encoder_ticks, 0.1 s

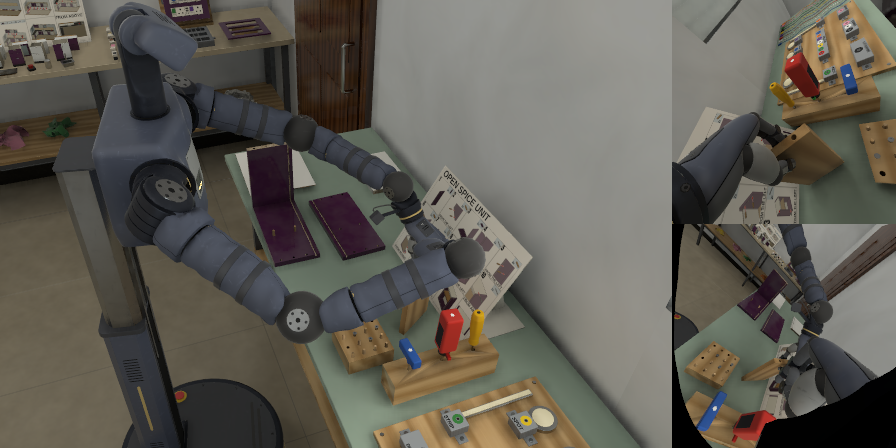R joints 58 36 -26 63 94 -105 -83, 586 -273 1188, 7 18 -98, -19 97 17, 0, tips 21 44 80, 18 47 124, 6 44 74, -10 40 66, -22 39 60. L joints 69 2 -79 55 66 -49 1, 639 -107 1052, 0 0 -100, -62 78 0, 9, tips 16 -34 124, 23 -59 125, 6 -57 125, -10 -43 56, -22 -42 51. Torso joints 889. Base. Camera 252 -1167 2086, 12 77 -63, 99 -15 1
2712,2456,1750,2770,3114,852,1109,0,21,44,80,18,47,124,6,44,74,-10,40,66,-22,39,60,2834,2068,1151,2674,2804,1487,2056,9,16,-34,124,23,-59,125,6,-57,125,-10,-43,56,-22,-42,51,889,0,0,2048

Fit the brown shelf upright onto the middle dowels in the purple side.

2711,2457,1751,2774,3114,852,1111,1,21,44,80,17,47,124,6,44,74,-10,40,67,-22,39,60,2847,2074,1158,2691,2805,1470,2067,0,22,-81,95,19,-32,112,4,-34,111,-10,-43,56,-21,-41,52,889,0,0,2048
